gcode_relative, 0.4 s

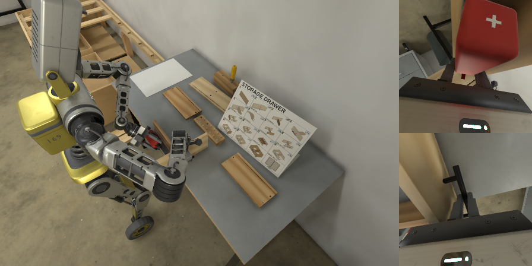R 328 -287 54, 0 0 -100, -3 -100 0, 11. L 277 -123 48, 49 -71 -51, 73 2 68, 42. Base. Camera 91 -765 1001, 34 49 -80, 82 -58 0

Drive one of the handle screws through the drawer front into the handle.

T1 G91 G1 X0.0 Y0.0 Z0.0 A0.0 B0.0 C0.0 S0.0
T2 G91 G1 X0.0 Y0.0 Z0.0 A0.0 B0.0 C0.0 S1.2
